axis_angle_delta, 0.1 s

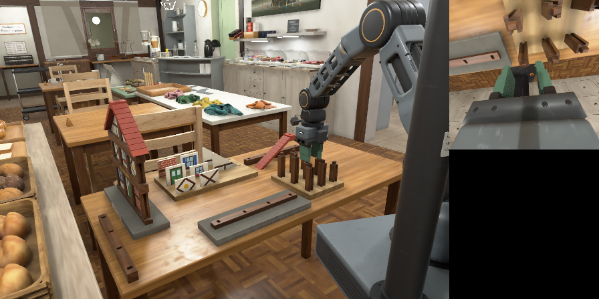R 513 57 143, 0 0 -100, 38 -93 -1, 40. Base. Camera -402 496 521, 93 -16 -33, -18 -98 -4

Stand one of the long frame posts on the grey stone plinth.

position: -0.1 0.0 -0.5; rotation: -0.46 -0.89 -0.02 0.3
